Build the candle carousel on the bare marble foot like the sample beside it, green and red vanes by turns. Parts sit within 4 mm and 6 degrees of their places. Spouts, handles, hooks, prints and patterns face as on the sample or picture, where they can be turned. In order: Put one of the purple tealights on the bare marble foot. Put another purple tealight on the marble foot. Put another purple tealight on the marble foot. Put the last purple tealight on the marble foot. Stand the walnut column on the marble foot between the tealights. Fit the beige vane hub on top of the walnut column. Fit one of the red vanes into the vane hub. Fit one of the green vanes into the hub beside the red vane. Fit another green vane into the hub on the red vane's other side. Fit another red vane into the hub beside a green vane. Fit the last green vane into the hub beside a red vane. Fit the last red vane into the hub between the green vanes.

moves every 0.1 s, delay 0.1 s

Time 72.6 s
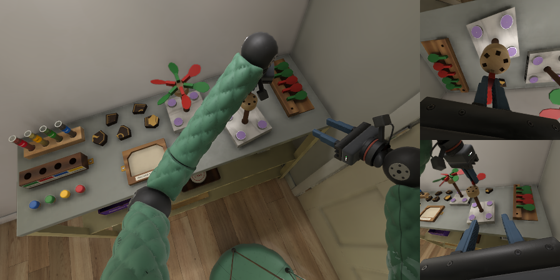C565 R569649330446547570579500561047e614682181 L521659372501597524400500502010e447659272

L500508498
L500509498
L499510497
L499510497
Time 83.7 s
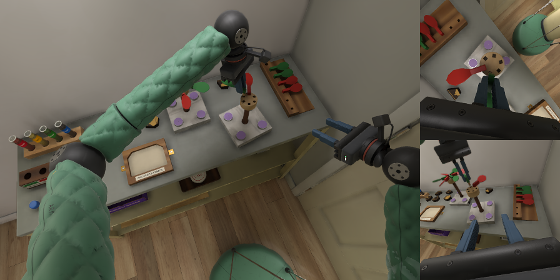C565 R568649330446547570579500561047e614682180 L514655368518598488445500416010e412624291

hold
L501499500
L501502500500499500500
L501504500
L501505499
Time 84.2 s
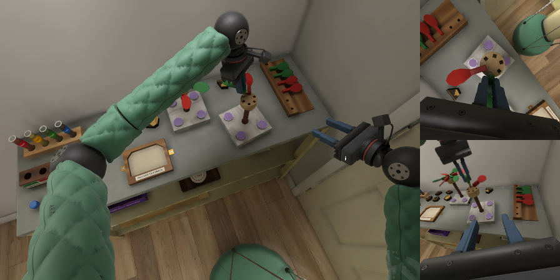C565 R568649330446547570579500561047e614682180 L514656368518598488446500416010e412624291

L501504499
L501504499
L500504499499500499500
L500506499
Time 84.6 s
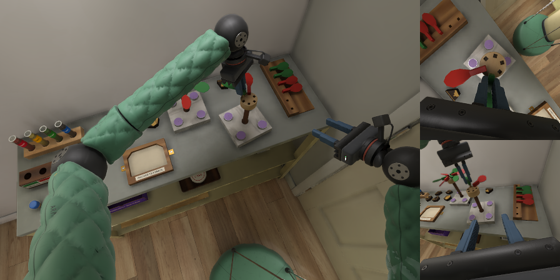C565 R568649330446547570579500561047e614682180 L514658368519598488446500416010e413625290

L501507499
L501508498500500500500
L501509498
L502511498500500500500
